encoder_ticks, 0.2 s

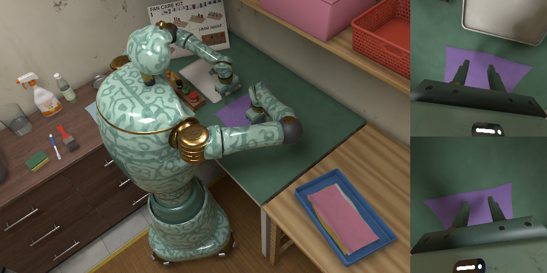R joints 90 30 -104 102 -126 86 -40, 455 -113 58, 0 3 -100, -100 1 0, 42. L joints 92 30 -107 101 -122 81 -41, 460 110 57, 0 -5 -100, 100 -2 0, 42. Torso joints 302. Base. Camera -168 -833 1237, 27 56 -79, 80 -59 -14
3073,2395,864,3211,613,3024,1594,42,3099,2386,830,3197,658,2975,1584,42,302,0,0,2048

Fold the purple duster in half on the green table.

3087,2376,874,3140,648,3027,1534,42,3112,2371,839,3128,693,2980,1519,42,302,0,0,2048
